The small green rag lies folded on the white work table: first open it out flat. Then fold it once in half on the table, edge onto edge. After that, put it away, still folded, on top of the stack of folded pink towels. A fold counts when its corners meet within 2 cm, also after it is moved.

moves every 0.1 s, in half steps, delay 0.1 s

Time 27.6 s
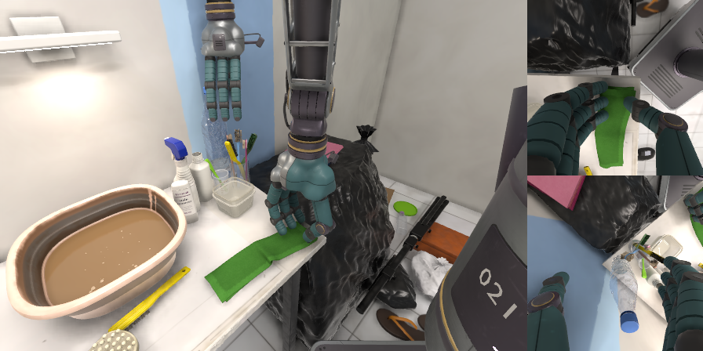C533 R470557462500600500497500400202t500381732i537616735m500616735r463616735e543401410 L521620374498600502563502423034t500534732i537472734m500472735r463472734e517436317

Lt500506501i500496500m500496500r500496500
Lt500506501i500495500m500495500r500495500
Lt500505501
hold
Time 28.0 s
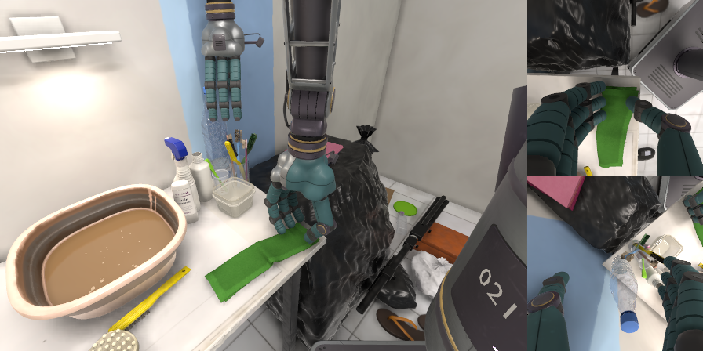C533 R470557462500600500497500400202t500381732i537616735m500616735r463616735e543401410 L521620374498600502563502423044t500539732i537467734m500467735r463467734e517436317

hold
Lt500501500
hold
Lt500499500
L502496499
L502494499t500499500
L502488499t500498500
L501486497t500498500i500503500m500503500r500502500
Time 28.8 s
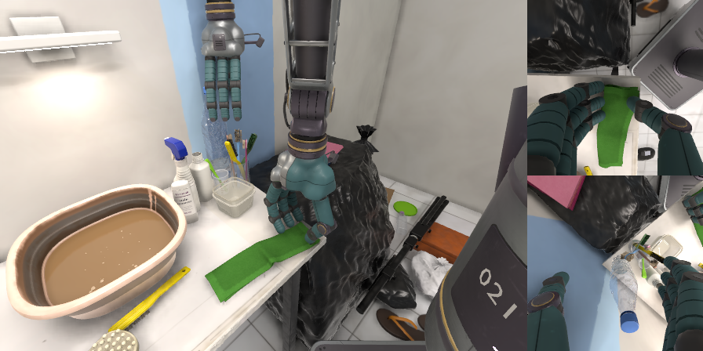C533 R470557462500600500497500400202t500381732i537616735m500616735r463616735e543401410 L521620375498600501563502423047t500540732i537465734m500465735r463465734e517436316

L501482497t500495500i500505500m500505500r500504500
L502482499t500495500m500505500
L502480499t500495500i500505500m500505500r500504500
L502478499t500495500i500505500m500505500r500504500e490498488
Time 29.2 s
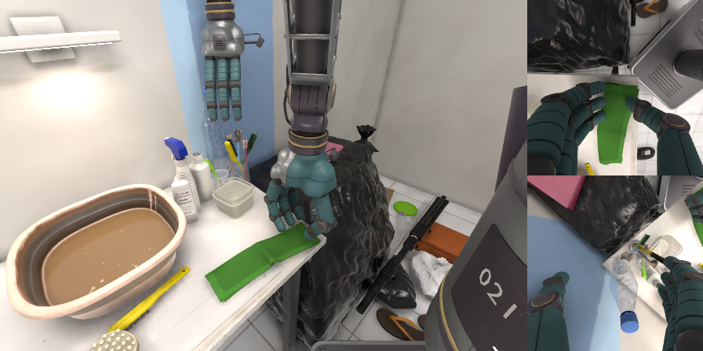C533 R470557462500600500497500400202t500381732i537616735m500616735r463616735e543401410 L521617374498600502563503423040t500537732i537469734m500469735r463468734e517434316

L503474498t500495500i500505500m500505500r500504500
L504470499501500502500t500495500i500504500m500504500r500504500
L506472501t500495500r500504500
L506478501t500498500r500501500
